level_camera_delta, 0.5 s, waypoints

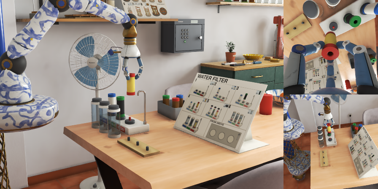R -53 252 1642, 1 100 -1, 42 0 91, 33, tips 0 -25 146, 20 12 146, -22 12 146. Base. Camera 519, 0 20 98, 100 0 0

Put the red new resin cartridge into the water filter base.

R497596514500492500485t500521490i476483484m527487484 B500500500
